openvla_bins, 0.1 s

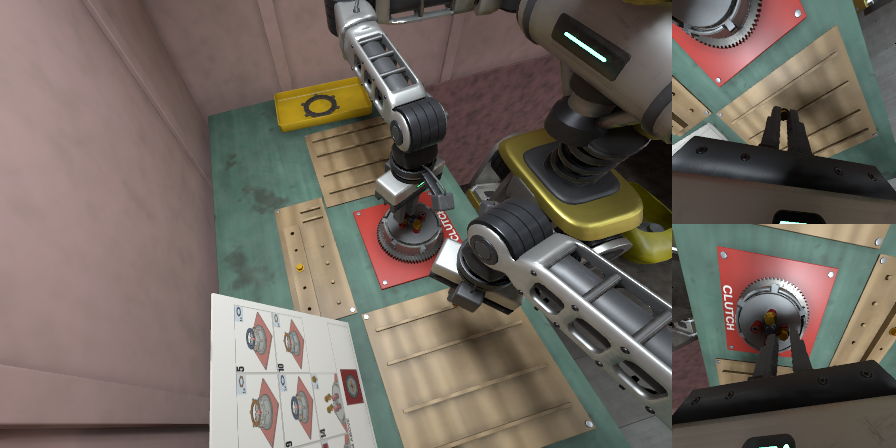R 131 -22 595, 10 54 84, -79 55 -26, 18. L 200 119 497, 10 52 85, 85 40 -35, 11. Base. Camera 599, -9 -54 -84

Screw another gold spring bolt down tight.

119 129 125 128 127 126 45 138 113 131 132 130 126 0 128 128 128
